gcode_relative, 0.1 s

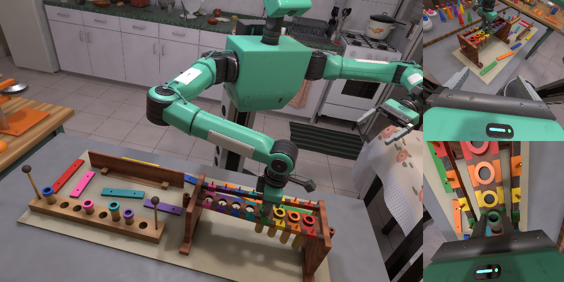R 646 -235 184, 1 1 -100, 87 -49 0, 33. L 544 187 358, 6 -81 -59, -100 -7 0, 110. Base. Camera 1070 -603 811, -75 29 -60, 29 95 10

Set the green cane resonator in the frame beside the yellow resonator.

T1 G91 G1 X-0.4 Y-0.1 Z0.3 A0.0 B0.0 C0.0 S47.8
